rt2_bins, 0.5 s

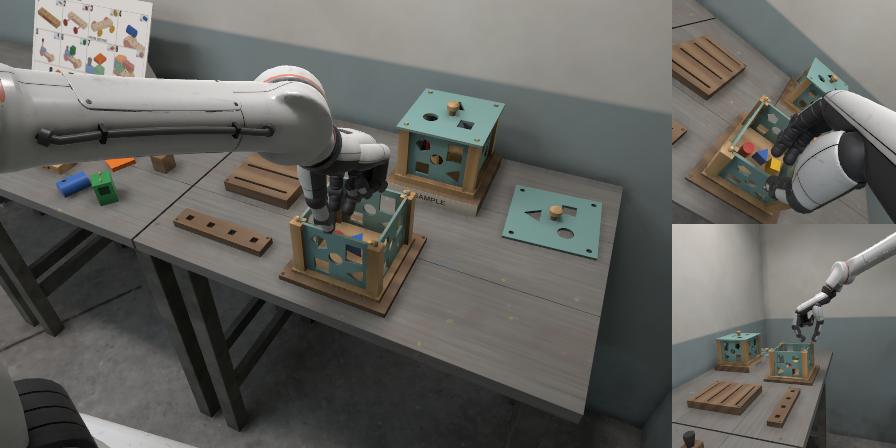R 520 -194 173, 3 -1 -100, 99 -14 3, 26, tips 22 43 177, 34 90 178, 9 90 178, -14 57 94, -30 54 84. Base. Camera -77 -391 711, 71 23 -67, 28 -96 -3

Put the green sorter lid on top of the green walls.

0 127 129 129 128 128 128 206 128 128 128 128 128 128 128 128 128 128 128 128 128 129 128 142 111 128
